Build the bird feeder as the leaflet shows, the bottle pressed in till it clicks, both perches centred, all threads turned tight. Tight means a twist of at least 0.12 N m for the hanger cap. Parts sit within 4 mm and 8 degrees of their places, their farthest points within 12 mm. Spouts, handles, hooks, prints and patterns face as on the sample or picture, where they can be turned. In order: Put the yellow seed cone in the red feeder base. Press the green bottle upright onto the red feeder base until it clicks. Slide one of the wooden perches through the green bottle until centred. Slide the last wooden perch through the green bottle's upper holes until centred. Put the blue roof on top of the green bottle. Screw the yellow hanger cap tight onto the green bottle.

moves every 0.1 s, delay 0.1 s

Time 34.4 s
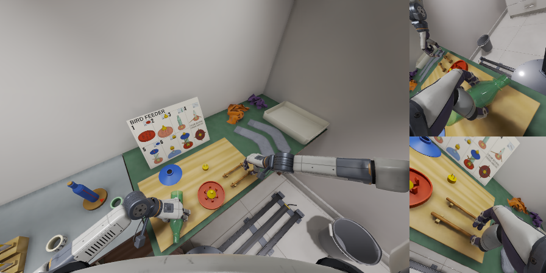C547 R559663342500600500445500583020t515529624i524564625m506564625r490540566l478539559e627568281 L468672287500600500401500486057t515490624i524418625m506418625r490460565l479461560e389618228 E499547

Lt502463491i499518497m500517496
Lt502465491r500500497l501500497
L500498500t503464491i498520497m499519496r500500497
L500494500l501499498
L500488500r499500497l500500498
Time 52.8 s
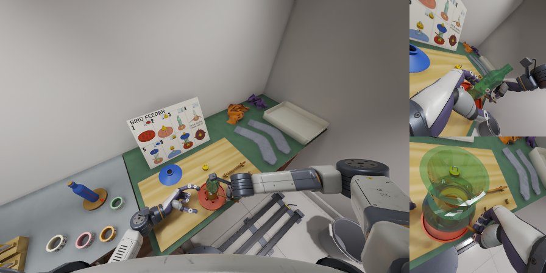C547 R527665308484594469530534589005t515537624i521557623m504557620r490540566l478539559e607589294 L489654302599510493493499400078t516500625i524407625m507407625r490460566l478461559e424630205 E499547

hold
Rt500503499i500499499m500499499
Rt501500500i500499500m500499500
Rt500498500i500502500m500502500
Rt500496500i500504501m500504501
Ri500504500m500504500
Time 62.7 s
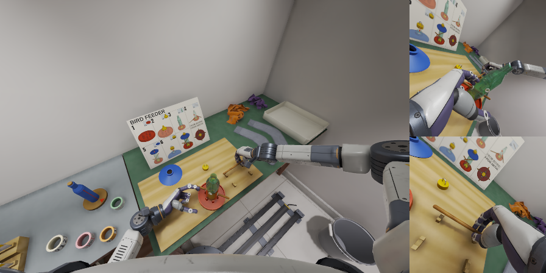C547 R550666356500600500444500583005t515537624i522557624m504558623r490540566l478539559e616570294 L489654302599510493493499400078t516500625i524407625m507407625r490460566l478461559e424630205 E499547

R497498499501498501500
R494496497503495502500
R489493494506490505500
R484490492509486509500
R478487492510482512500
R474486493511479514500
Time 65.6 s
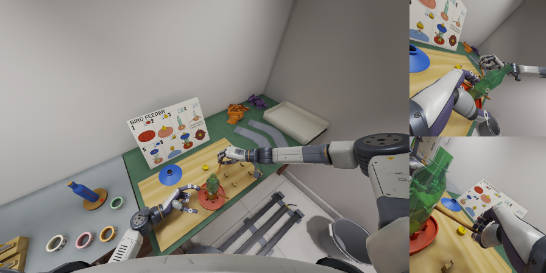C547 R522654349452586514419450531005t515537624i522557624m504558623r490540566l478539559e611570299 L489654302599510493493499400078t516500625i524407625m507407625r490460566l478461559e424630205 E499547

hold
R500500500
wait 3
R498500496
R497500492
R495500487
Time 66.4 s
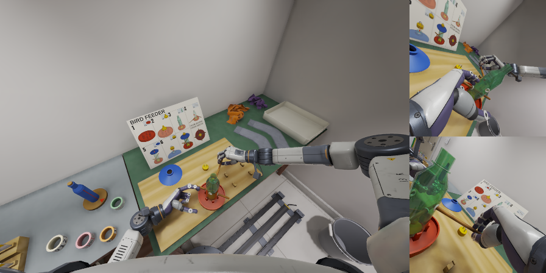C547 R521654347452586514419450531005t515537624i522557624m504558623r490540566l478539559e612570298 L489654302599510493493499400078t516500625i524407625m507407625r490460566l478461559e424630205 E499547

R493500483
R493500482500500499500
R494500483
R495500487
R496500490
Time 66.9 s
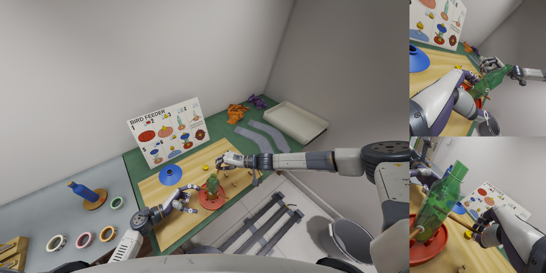C547 R518654339452587514419451531005t515537624i522557624m504558623r490540566l478539559e615573294 L489654302599510493493499400078t516500625i524407625m507407625r490460566l478461559e424630205 E499547

R497500493
R497500493
R497500492
R497500491
R497500492
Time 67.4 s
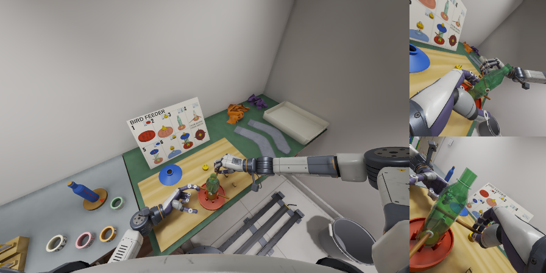C547 R516654335452587514419450531005t515537624i522557624m504558623r490540566l478539559e616575292 L489654302599510493493499400078t516500625i524407625m507407625r490460566l478461559e424630205 E499547

R498500494
hold
hold
hold
Rt500504499i500498499m500498499
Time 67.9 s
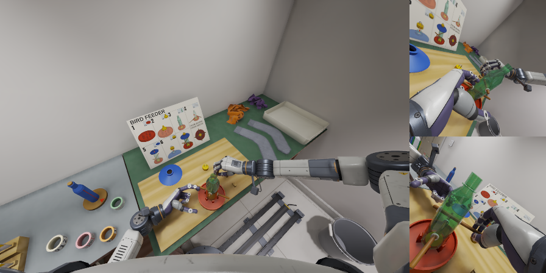C547 R516654333452587514419450531005t515537624i522557624m504558623r490540566l478539559e617576291 L489654302599510493493499400078t516500625i524407625m507407625r490460566l478461559e424630205 E499547

Rt500499500i500499500m500499500
Rt500498500i500502500m500502500
Rt500496500i500505500m500505500
Rt500492500i500508501m500508501
Ri501506501m501506501
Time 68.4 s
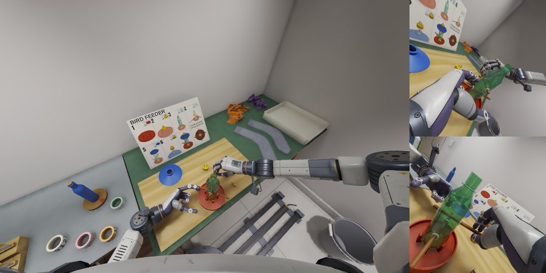C547 R516654333452587514419450531015t515532624i522562624m504563624r490540566l478539559e617576291 L489654302599510493493499400078t516500625i524407625m507407625r490460566l478461559e424630205 E499547

Rm502503501
Ri501501500m502501501
Ri501501500m501501501
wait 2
R501500504
R503500510
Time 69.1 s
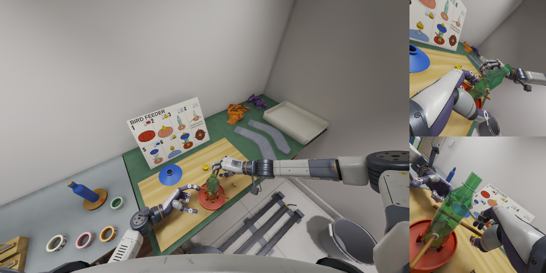C547 R516654333452587514419450531024t515527624i524566625m506566625r490540566l478539559e617576291 L489654302599510493493499400078t516500625i524407625m507407625r490460566l478461559e424630205 E499547

R506500517
R509500523
R510500526
R510500526
R510501522
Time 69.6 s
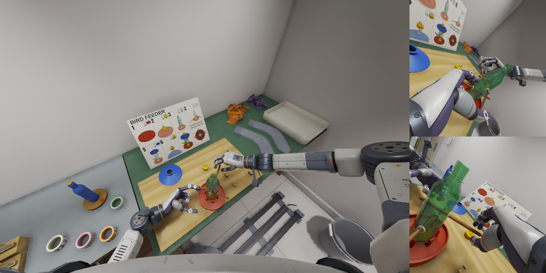C547 R520654344452587514419450531024t515527624i524566625m506566625r490540566l478539559e612571297 L489654302599510493493499400078t516500625i524407625m507407625r490460566l478461559e424630205 E499547

R510501518
R510503509
R509504502
R507505495
R504503493
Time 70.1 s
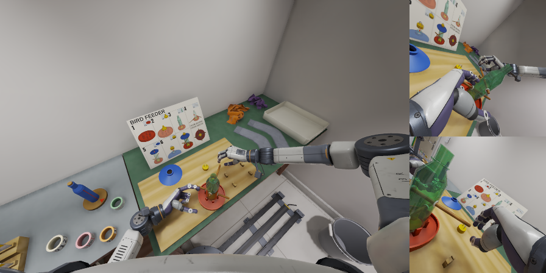C547 R525655349452587514419450531024t515527624i524566625m506566625r490540566l478539559e612570298 L489654302599510493493499400078t516500625i524407625m507407625r490460566l478461559e424630205 E499547

R500501490
R497500487
R495500485
R494500485
R494499487
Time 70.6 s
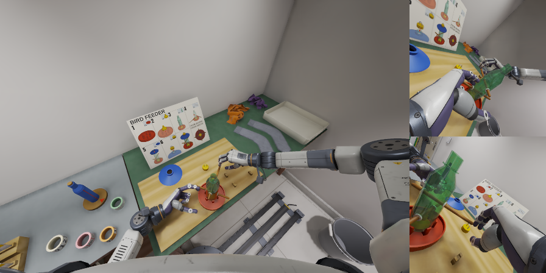C547 R524656343452587514419450531024t515527624i524566625m506566625r490540566l478539559e615571295 L489654302599510493493499400078t516500625i524407625m507407625r490460566l478461559e424630205 E499547

R495499488
R496500490
R497500491
R498500494
R499500497
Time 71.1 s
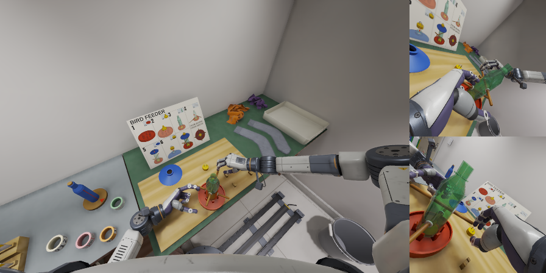C547 R522655338452587514419450531024t515527624i524566625m506566625r490540566l478539559e616573292 L489654302599510493493499400078t516500625i524407625m507407625r490460566l478461559e424630205 E499547

hold
hold
hold
R501499503t500488500i500512500m500512500
R502496506t500486500i500514500m500514500
R501488509
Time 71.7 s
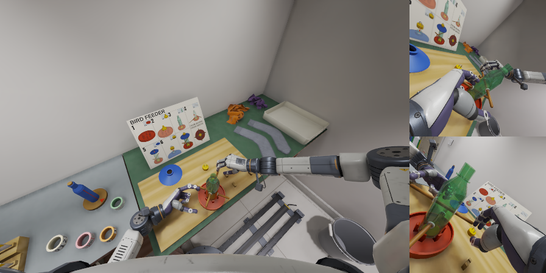C547 R522655338452587514419450531036t515522624i524573625m506573625r490540566l478539559e616572293 L489654302599510493493499400078t516500625i524407625m507407625r490460566l478461559e424630205 E499547

R498480510500501499500
R488471510500501497500
R478467507499501496500
R466465505498501494500
R457467503497501493500
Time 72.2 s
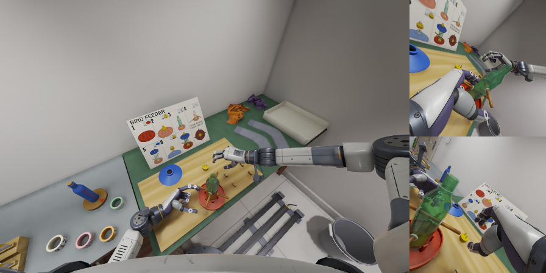C547 R516643342456589514417454533052t515514624i524580625m506580625r490540566l478539559e614563298 L489654302599510493493499400078t516500625i524407625m507407625r490460566l478461559e424630205 E499547

R451471503497501492500
R449477503497501491500
R447484503497502490500
R445491503497502490500
R445501502497502490500
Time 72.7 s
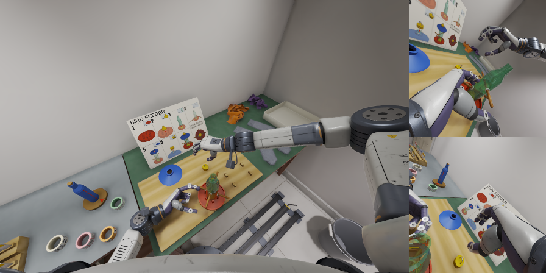C547 R488631344473596509412471537052t515514624i524580625m506580625r490540566l478539559e594554313 L489654302599510493493499400078t516500625i524407625m507407625r490460566l478461559e424630205 E499547

R446510502497502490500
R449519502497502490500
R452527502497502490500
R456534501497502491500
R460538501497501492500e444525502
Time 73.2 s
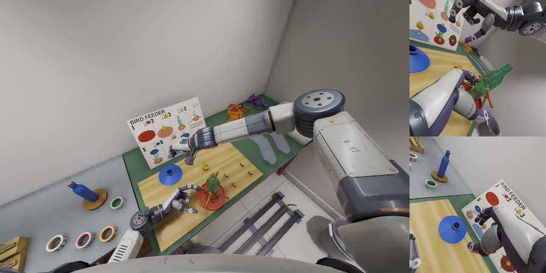C547 R465640345489599504410488541052t515514624i524580625m506580625r490540566l478539559e560555321 L489654302599510493493499400078t516500625i524407625m507407625r490460566l478461559e424630205 E499547

R466537501498501493500e457536497
R473534500498501494500e469540493
R483524500e479531494
R490517500500501498500e487521495
R495508501e495510497
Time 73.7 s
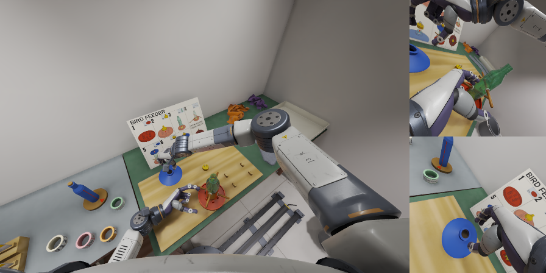C547 R451656344499600500410499543052t515514624i524580625m506580625r490540566l478539559e545570319 L489654302599510493493499400078t516500625i524407625m507407625r490460566l478461559e424630205 E499547

hold
hold
hold
hold
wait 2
R500503500
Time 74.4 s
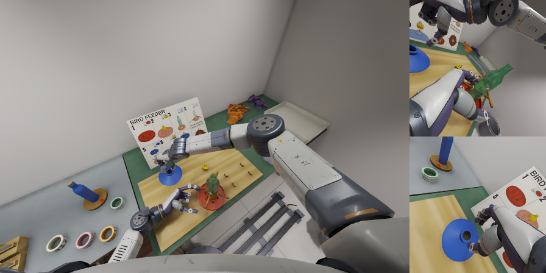C547 R451657345500600501410500543052t515514624i524580625m506580625r490540566l478539559e544571319 L489654302599510493493499400078t516500625i524407625m507407625r490460566l478461559e424630205 E499547

R500507501e502512497
R500513500499499500500e503520495
R501517500e503525493
R501519500e502525492
R501518500e502525491
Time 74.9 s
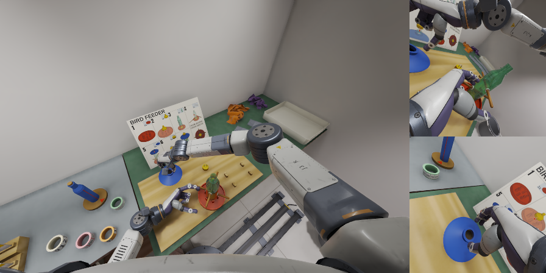C547 R451665345500600500410500543052t515514624i524580625m506580625r490540566l478539559e545581316 L489654302599510493493499400078t516500625i524407625m507407625r490460566l478461559e424630205 E499547

R500516500e501521492
R500513500e500516493
R500509500e500511495
R500505500e501508496
R500502500e501505498
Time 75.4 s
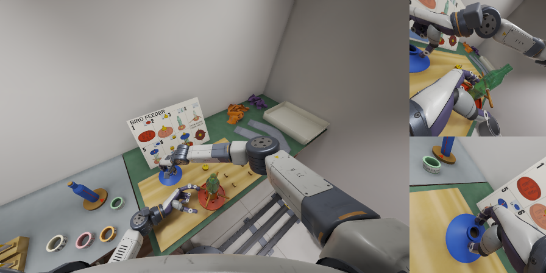C547 R451670345500600500410500543052t515514624i524580625m506580625r490540566l478539559e545588313 L489654302599510493493499400078t516500625i524407625m507407625r490460566l478461559e424630205 E499547

hold
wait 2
Rt500506500i500495500m500495500
hold
Rt500506500i500495500m500495500
Rt500504500i500495500m500495500
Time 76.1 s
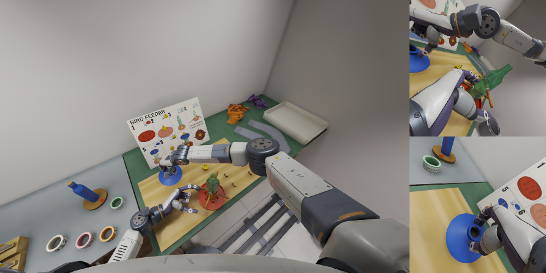C547 R451670345500600500410500543042t515518624i524576625m506576625r490540566l478539559e545589313 L489654302599510493493499400078t516500625i524407625m507407625r490460566l478461559e424630205 E499547

Rt500504500m500495500
Rt500504500i500496500m500495500
Rt500499500i500501500m501500500
Rt500505499i500498500m500498499r500500499
Rt501511497i499495499m500496498r500500497l501500498
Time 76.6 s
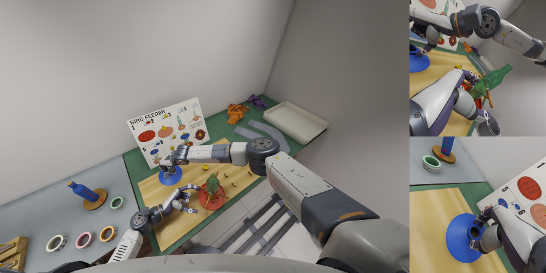C547 R451670345500600500410500543037t515520625i524573625m506572625r490540566l478539559e545589313 L489654302599510493493499400078t516500625i524407625m507407625r490460566l478461559e424630205 E499547

Rt501515497i499493499m500494498
R500498500m500494498r500500497l501501497
R500495500i499492498m500493498r500500497e503502499
R500489501r500500497l500500498e505500500
R500482500r500500497l500500498
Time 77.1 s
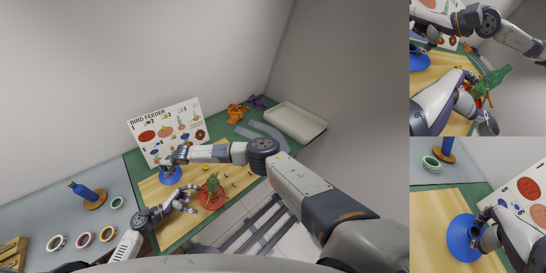C547 R451668345500600500410500543034t515522624i523572625m506571625r490540562l479540556e546589313 L489654302599510493493499400078t516500625i524407625m507407625r490460566l478461559e424630205 E499547

R500474500t501514497r500500497l500500498
R500469499
R501465499i500493499r500501497l500501498
R502462498
R505458497
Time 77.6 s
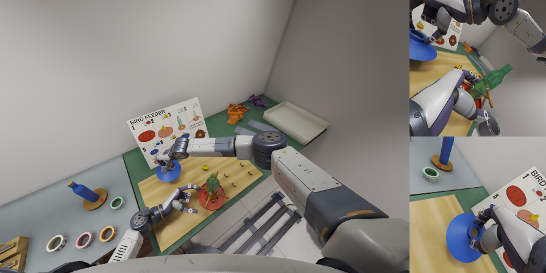C547 R451654345500600500410500543034t515522624i524571625m506571625r491541558l479541553e551581317 L489655302599510493493499400078t516500625i524407625m507407625r490460566l478461559e424630205 E499547

R508455495r499501499l500501499
R512452494
R515449491
R519449489r500501499l500500499
R523451487500499500500
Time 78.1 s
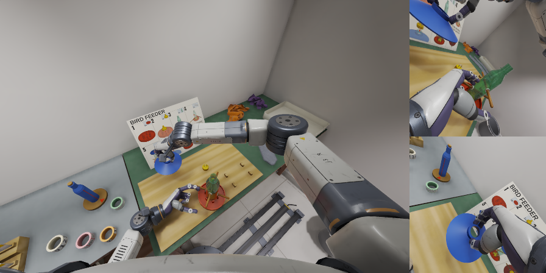C547 R457629341500600500410499543034t515522624i524571625m506571625r490542557l478542551e561566320 L489654302599510493493499400078t516500625i524407625m507407625r490460566l478461559e424630205 E499547

R527455486
R532459484499499499500
R536466481499499499500
R540474479
R545483477500499500500
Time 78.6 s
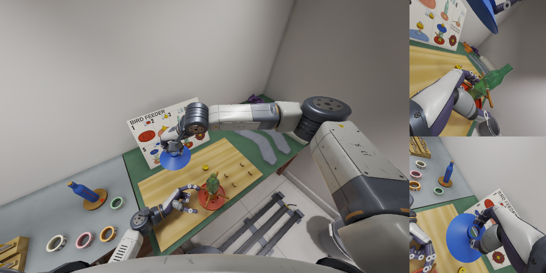C547 R472609333500600500409500542034t515522624i524571625m506571625r490542556l478542551e580555318 L489654302599510493493499400078t516500625i524407625m507407625r490460566l478461559e424630205 E499547

R548492476
R549502476499499500500
R548510476
R544515478499499499500
R539517480
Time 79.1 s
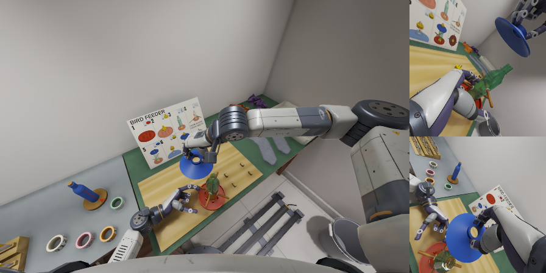C547 R496608321499600500409499540034t515522624i524571625m506571625r490542556l478542551e603556307 L489654302599510493493499400078t516500625i524407625m507407625r490460566l478461559e424630205 E499547

R530515485t502514497r500501500
R520511490500499500500
R510506495
R504503498
hold
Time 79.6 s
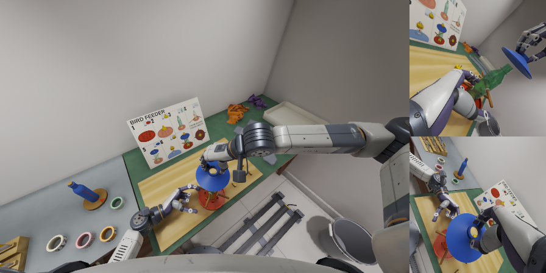C547 R508613315500600501408500539034t515522624i524571625m506571625r490543556l478542551e613558299 L489654302599510493493499400078t516500625i524407625m507407625r490460566l478461559e424630205 E499547

hold
hold
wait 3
R500502500
R500505501499500500500
R501510501
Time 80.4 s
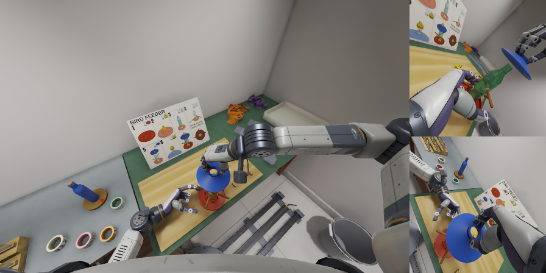C547 R508614315500600500408500539034t515522624i524571625m506571625r490543556l478542551e613559299 L489654302599510493493499400078t516500625i524407625m507407625r490460566l478461559e424630205 E499547

R501514501499500501500
R501516501
R501517501
R500515501499500500500
R500513500
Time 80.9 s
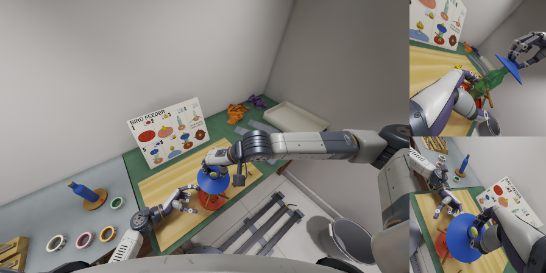C547 R508622315499600498408500539034t515522624i524571625m506571625r490543556l478542551e613563298 L489654302599510493493499400078t516500625i524407625m507407625r490460566l478461559e424630205 E499547

R500512500500500500500
R500512500
R500511500
R500509500
R500506500
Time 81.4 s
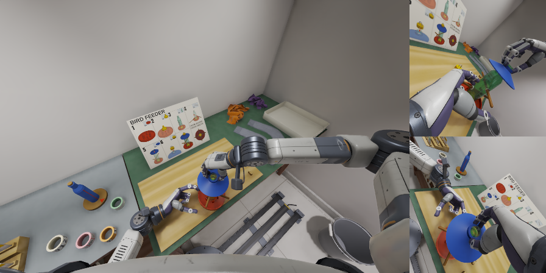C547 R508628315499600498408500539034t515522624i524571625m506571625r490543556l478542551e612567298 L489654302599510493493499400078t516500625i524407625m507407625r490460566l478461559e424630205 E499547

R500504500
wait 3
Rt501507499i499496499m500497499
Rt500499500i500499500m500499500
Rt500498500i500502500m500502500
R500499500t500496500i500504500m500504500
R500496500t500495500i500507500m500507500r500499502l500499501
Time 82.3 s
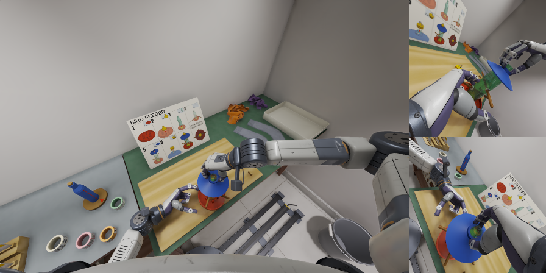C547 R508629315499600498408500539038t515520624i525573625m506572625r490543556l478542551e612567298 L489654302599510493493499400078t516500625i524407625m507407625r490460566l478461559e424630205 E499547

R500492500t500495500r500497503l501497503
R499484501500501500500t500497500i499503500r500499505l501498505
R499477503500502500500r500499503
R497474507500507500500r500500502l500500502
R494477512500514500500r500500502l500501503
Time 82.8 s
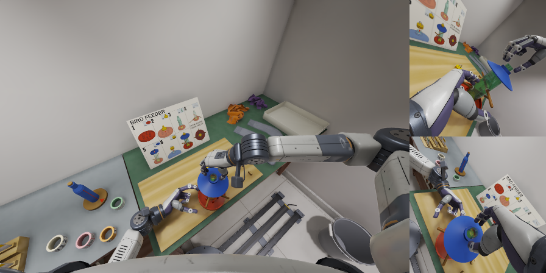C547 R508621316499600498409500541049t515515624i524579625m506578625r490541561l479539555e612563299 L489654302599510493493499400078t516500625i524407625m507407625r490460566l478461559e424630205 E499547

R491485519500522500500r500500502
R489494524500527500500r500500502
R489501526500531499500r500500502l500500501
R489504526500532499500r500500502e472508519
R491508525501532500500r500500502e470510517
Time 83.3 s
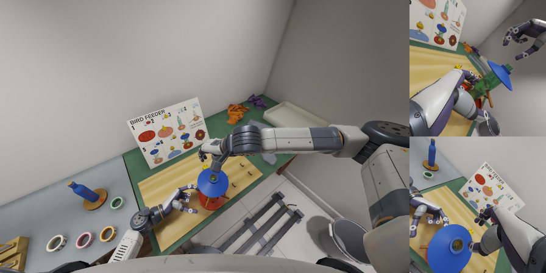C547 R503617327499600498435501576049t515515624i523579625m506578625r490541564l478540558e602565307 L489654302599510493493499400078t516500625i524407625m507407625r490460566l478461559e424630205 E499547

R492511523501532500500l501499501
R493515522500532500500r500499501
R493517522500533499500
R495520521500532499500
R496523520501532499500
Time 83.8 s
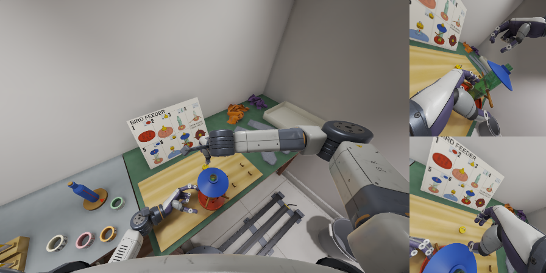C547 R500623339499600499487501599049t515515624i523579625m506578625r490540566l479539559e586573313 L489655302599510493493499400078t516500625i524407625m507407625r490460566l478461559e424630205 E499547

R497526518501533499500
R498529517500533499500e465509508
R500532516500532500500e465499509
R501534517500532500500e467502506
R502538515500533500500e465507503
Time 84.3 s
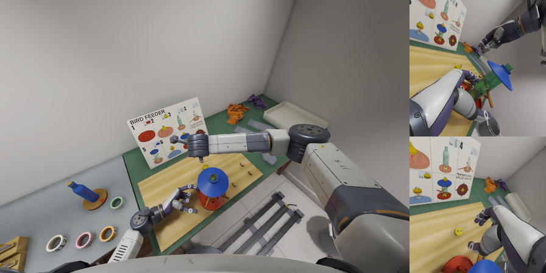C547 R499638348499600500543500590049t515515624i523579625m506578625r490540566l479539559e569577317 L489654302599510493493499400078t516500625i524407625m507407625r490460566l478461559e424630205 E499547

R503541513500532499500e466516498
R503538512501529499500
R503534509500525500500
R503525506500518500500
R502516503500511500500
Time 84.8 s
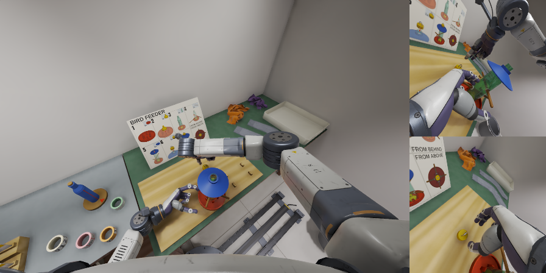C547 R500657354500600500582500558049t515515624i523579625m506578625r490540566l479539559e555586314 L489655302599510493493499400078t516500625i524407625m507407625r490460566l478461559e425630205 E499547

R501508502
hold
R500499500500500500500
hold
hold
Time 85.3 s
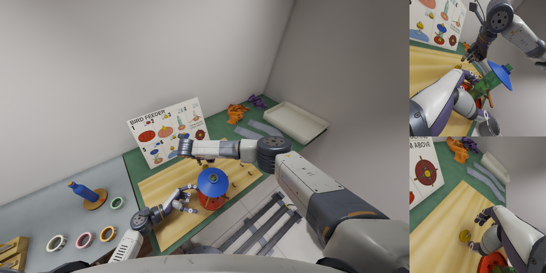C547 R501660355500600500585500552049t515515624i523579625m506578625r490540566l479539559e553588314 L489655302599510493493499400078t516500625i524407625m507407625r490460566l478461559e424630205 E499547

hold
hold
R500504500
R500509500
R500516500
R500521501
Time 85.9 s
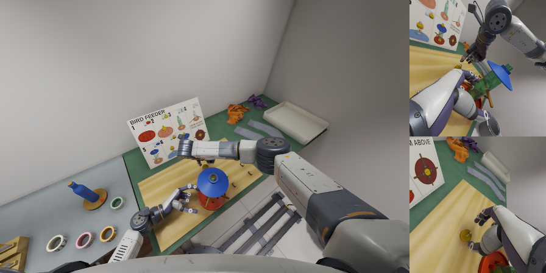C547 R501663355500600500585500552049t515515624i523579625m506578625r490540566l479539559e552589313 L489655302599510493493499400078t516500625i524407625m507407625r490460566l478461559e424630205 E499547

R499524500
R500522500
R500519500
R500516500
R500510500
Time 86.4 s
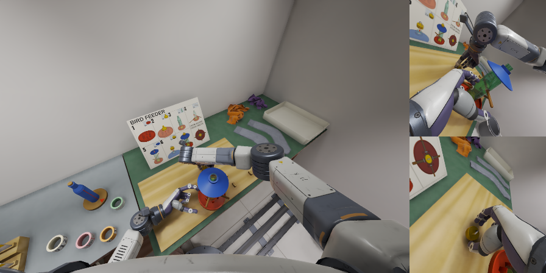C547 R500673355500600500585500552049t515515624i523579625m506578625r490540566l479539559e549594311 L489655302599510493493499400078t516500625i524407625m507407625r490460566l478461559e424630205 E499547

R500506500
R500503500
hold
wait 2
Rt500505500i500495500m500495500 Lt499497500i500502500m500503500
hold
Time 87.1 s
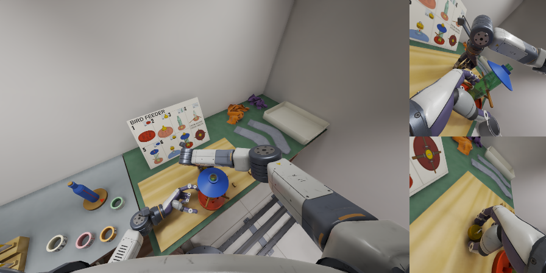C547 R500675355500600500585500552047t515516624i523578625m506577625r490540566l479539559e548594310 L489655302599510493493499400077t516500625i524407625m507407625r490460566l478461559e424630205 E499547

Rt500505500i500495500 Lt499501500i500501500m500501500
Rt500504500i500495500m500496500 Lt500497500i500503500m500502500r500500499
Rt500504500i500495500m500496500 Lt500498500i500501500m500501500
Rt500504500i500495500m500496500 Lt500496500i500502500m500503500
Rt500504500i500495500m500496500 Lt500500499i500499500m500499500
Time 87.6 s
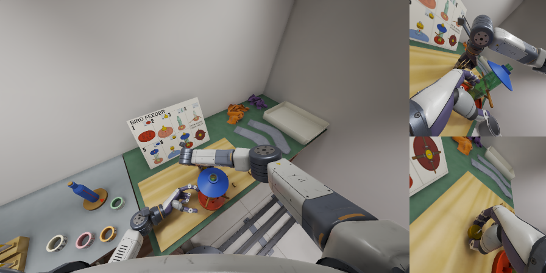C547 R501675355500600500585500552034t515522624i523570625m506571625r490540566l479539559e548594310 L489655302599510493493499400071t515497625i523410625m507410625r490460566l478461559e424630205 E499547

Rt500499500i501500500m500495500 Lm500499500
Rt500504499i500499499m500499499 Lt500501500r500500501
Rt500510498i499496499m500498499r500501498l500500498
Rt501517496i499493498m500496498r500500497
Rt501515497m500494498r500500497l501500497
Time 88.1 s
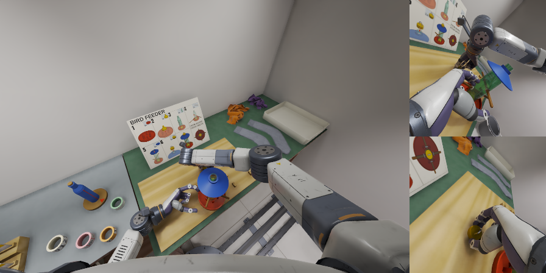C547 R501675355500600500585500552031t515523624i524568625m506569625r490540565l479539558e548594310 L489655302599510493493499400072t515497625i523410625m507410625r490460566l478461559e424630205 E499547

R500498500i499492498m500493498r500500497 L498498502
R500495500r500500497l501501497 L495495504500499498500
R500488500r500500497 L490491510500497497500
R500481500r500500497l500500498 L486487517500495495500
R500472500r500501497l500500498 L488485522501494494500
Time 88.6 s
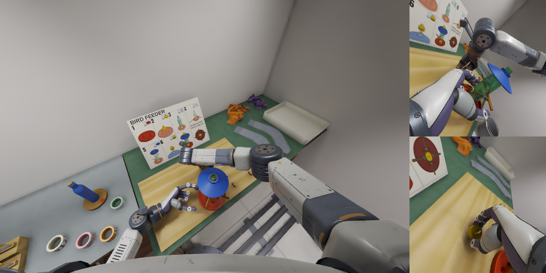C547 R501672355500600500585500552030t515524624i524568625m506569625r491540560l479540554e550592312 L487652305600507495495500400072t515497625i523410625m507410625r490460566l478461559e424630206 E499547

R500465500500499500500 L496486522501494495500
R501458498501497500500e516483509 L506489519500496496500e503505511
R501452497500496500500r499501498l500501499e516474511 L517494511500498498500e497503510
R501448494500494500500e516465513 L523498505500499499500e498503508
R502446491500493500500e515457514 L526500502e502502506
